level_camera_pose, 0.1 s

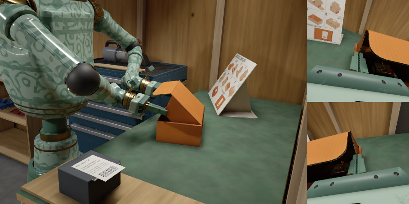R 50 329 956, 95 22 -20, -21 0 -98, 2. L 101 328 1188, 95 23 -21, -21 -2 -98, 3. Base. Camera 450, 1 29 96, 100 -3 0
R512582489595522480479500402002 L525582547595523479479498402003 B500500500

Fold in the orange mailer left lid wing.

R512583488595522478477500403034 L526583548595523481482497402000
